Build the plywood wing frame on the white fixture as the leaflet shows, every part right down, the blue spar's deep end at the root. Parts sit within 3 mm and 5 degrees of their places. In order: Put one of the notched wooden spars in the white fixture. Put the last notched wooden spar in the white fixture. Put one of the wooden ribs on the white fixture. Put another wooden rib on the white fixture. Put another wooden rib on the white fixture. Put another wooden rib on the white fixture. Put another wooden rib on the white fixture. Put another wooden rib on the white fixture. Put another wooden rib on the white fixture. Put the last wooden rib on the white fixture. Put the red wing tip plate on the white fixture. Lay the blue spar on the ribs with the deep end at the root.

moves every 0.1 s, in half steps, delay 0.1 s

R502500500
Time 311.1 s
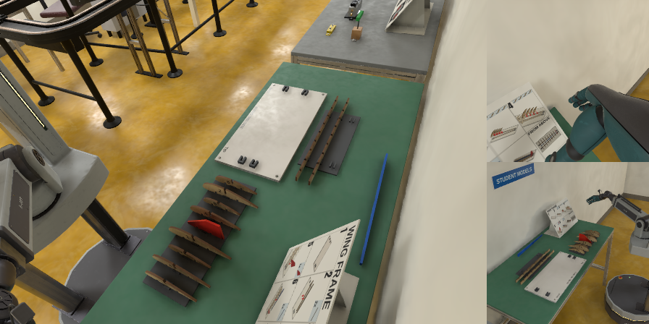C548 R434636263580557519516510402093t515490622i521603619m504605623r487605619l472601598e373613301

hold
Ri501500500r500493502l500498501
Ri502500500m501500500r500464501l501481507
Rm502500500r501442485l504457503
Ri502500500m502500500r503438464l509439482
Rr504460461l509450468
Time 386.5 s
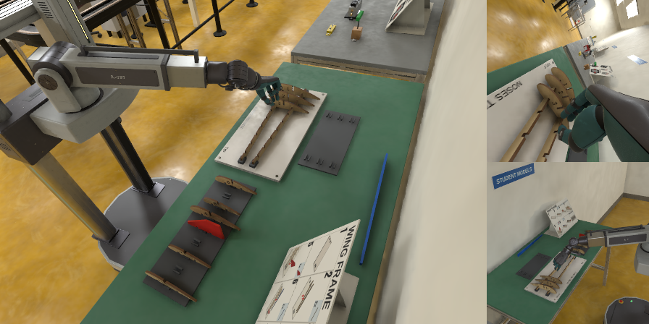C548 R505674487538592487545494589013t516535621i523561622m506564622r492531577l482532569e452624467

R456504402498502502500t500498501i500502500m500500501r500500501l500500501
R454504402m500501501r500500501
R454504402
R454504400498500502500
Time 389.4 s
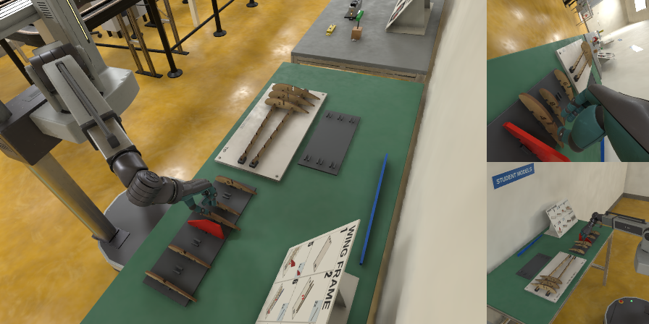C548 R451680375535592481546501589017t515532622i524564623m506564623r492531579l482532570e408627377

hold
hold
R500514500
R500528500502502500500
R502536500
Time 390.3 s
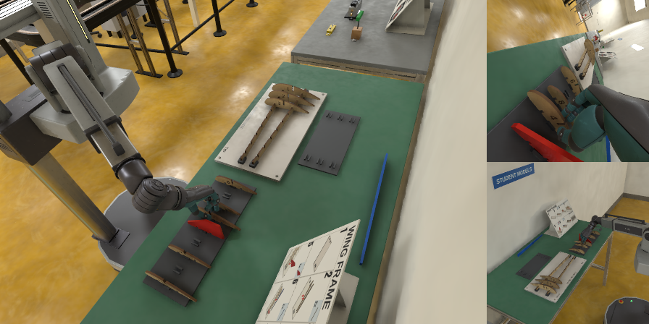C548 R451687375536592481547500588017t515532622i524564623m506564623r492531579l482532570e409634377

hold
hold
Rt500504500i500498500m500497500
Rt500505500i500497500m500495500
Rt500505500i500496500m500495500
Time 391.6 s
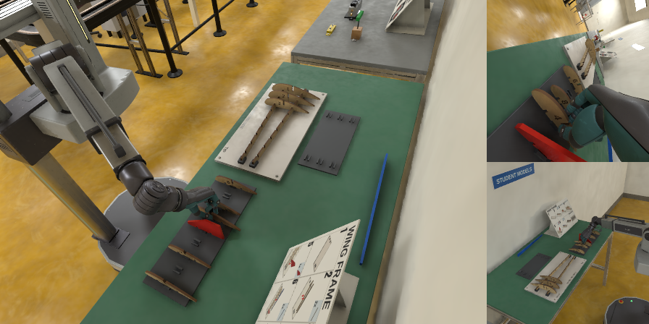C548 R451690375535592481547500588007t515536622i524559622m506557623r492531579l482532570e409636378

Rt501506498i500503501m500497499r500500499
Rt502513495i499499500m500493497r500499496l501500497
Rt502520492i499495499m499490495l502499496
Rt502518492i499493498m499489495r500499496
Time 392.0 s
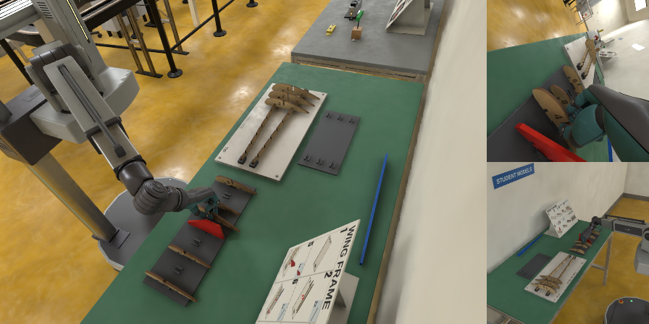C548 R451690375535592481547500588004t515539621i523560622m507556623r492531577l482532569e409636378

Rm499488494r500499496l502500496
Rm499487494r500499496l502500496
R502498500498494502500r500499496
R502494500494486502500t501516493r500499496l501499496
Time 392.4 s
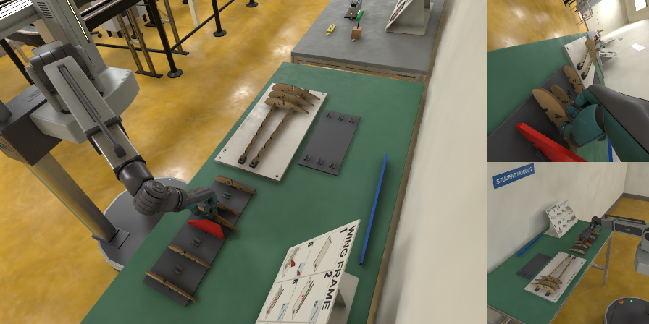C548 R451690375535592481546500589001t516540621i523557622m507556623r492530573l484531564e409636377

R502490500492478504500m498488494r500499496l500499496
R502484500490472506500
R504466504490476506500r500499496l500500498
R508448512494484504500t501515494r500499496l500501498
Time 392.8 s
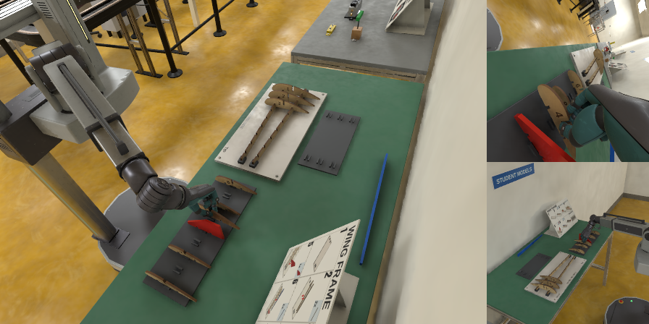C548 R451687375536591481530508595001t516541621i523558622m505555623r492529569l483530559e412633376

R524454542498492502500
R542468574500498502500
R550482592500500502500i499495499m500490495r500501497
R550490594
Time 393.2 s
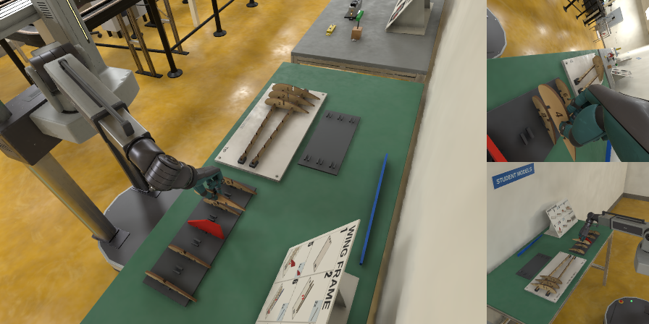C548 R457678387535592481525510596001t516541621i523559622m505555623r492528566l483531557e418624384

R552496594502500502500
R552498594
R550498594
R550496594t499515493i500494498r499500498
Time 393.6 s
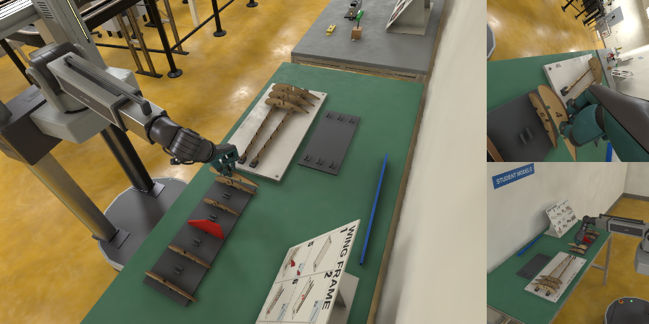C548 R468677407533592481525511596001t516540621i523559622m505555623r492529565l483531557e427622401

R552496594502500500500
R552498592
R550498592502500500500
R550498592
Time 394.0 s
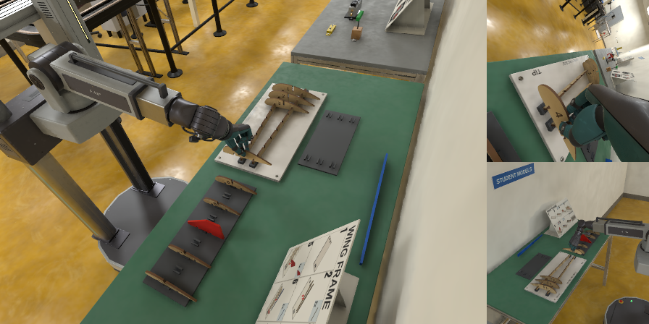C548 R479676428532593481525511596001t516540621i523558622m505555623r492528564l483531557e436622419

R550498594502500500500
R550498592
R552496592502500500500
R552496594502500502500
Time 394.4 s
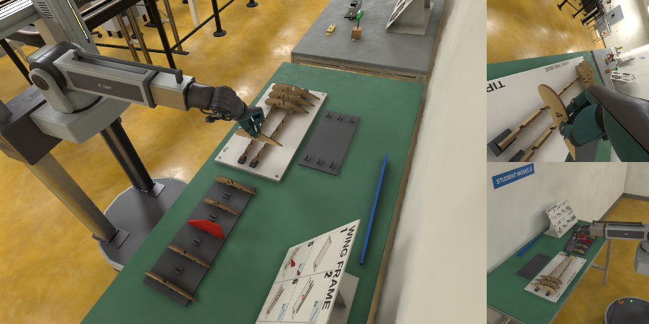C548 R490675448532593481525511596001t516540621i523558622m505555623r492528564l483531557e445621435

R552496594
R552498592
R552498592502498500500t499514494l501500500
R552500592
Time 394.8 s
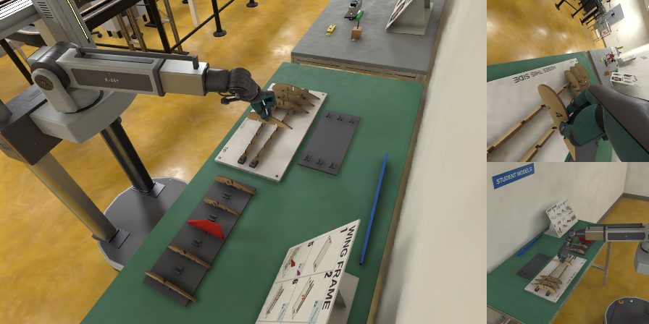C548 R501675469530593481525511596001t515540621i523558622m505555623r492528564l483531557e456620452

R550504590502500500500
R546512584
R534520560502500500500
R522524534
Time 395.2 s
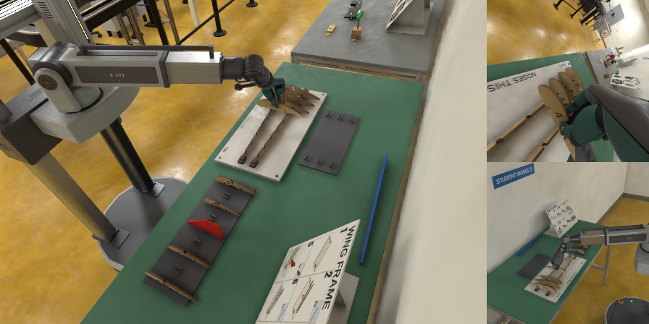C548 R511677488529594482524511596001t515540621i523558622m505555623r492528564l483531556e467621468

R510518514
hold
hold
hold
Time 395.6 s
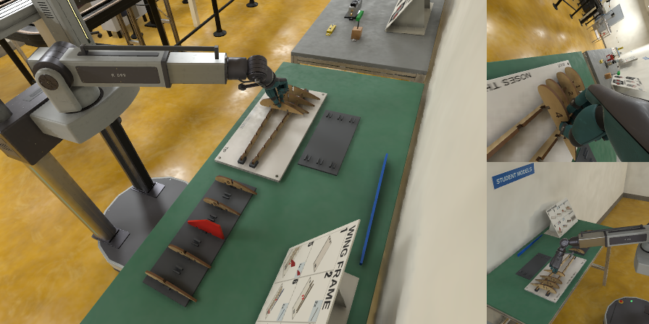C548 R513680491530594482524511596001t515540621i523558622m505555623r492528564l483531556e470624472

Rt498514494
R500500496502500500500
R500504496506502496500
R500508494508504492500
R498510492510504490500
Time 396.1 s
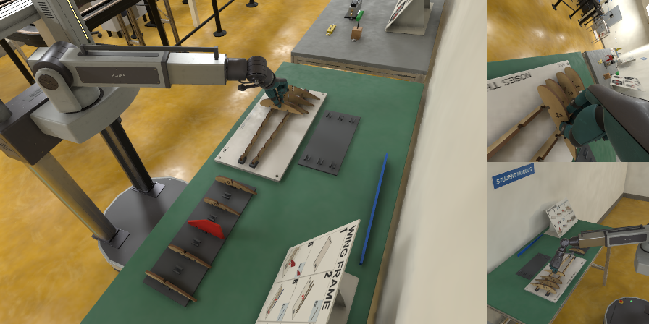C548 R513680491530594484525509597001t515540621i523558622m505555623r492528564l483531556e469625471

R498512492510504490500
R498512496
R500512498
R500512498
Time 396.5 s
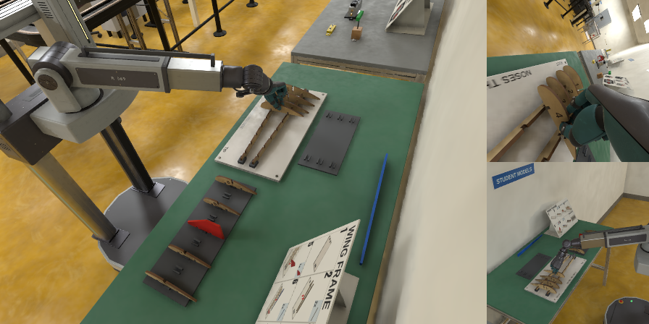C548 R512683490536593488528501596001t515540621i523558622m505555623r492528564l483531556e465629469

R500512498
R500512498
R500514498
R500514498
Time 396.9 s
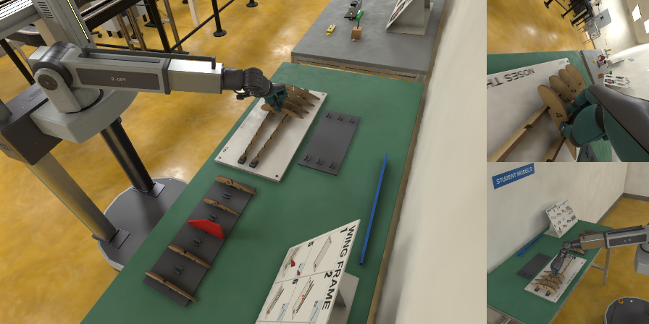C548 R512685490536593488528502596001t515540621i523558622m505555623r492528564l483531556e465632469

R502516498
R502508498
hold
hold
